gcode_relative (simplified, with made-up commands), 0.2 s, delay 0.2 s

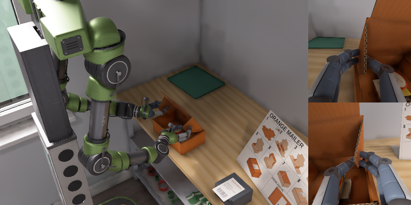R 472 -106 125, 99 7 -12, 7 -100 -1, 0, tips 0 -10 144, 12 7 146, -12 4 145. L 471 103 129, 99 -7 -12, -7 -100 0, 0, tips 0 8 143, 12 -6 145, -12 -8 145. Base. Camera -258 -1206 1296, 36 71 -60, 87 -49 -6

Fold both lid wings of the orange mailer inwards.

T1 G91 G1 X0.0 Y-0.2 Z-0.7 A0.0 B-0.1 C-0.2 S0.0
T1 M100 (index) 0.0 1.1 0.4
T2 G91 G1 X0.2 Y0.8 Z-0.7 A0.0 B-0.2 C0.2 S0.0
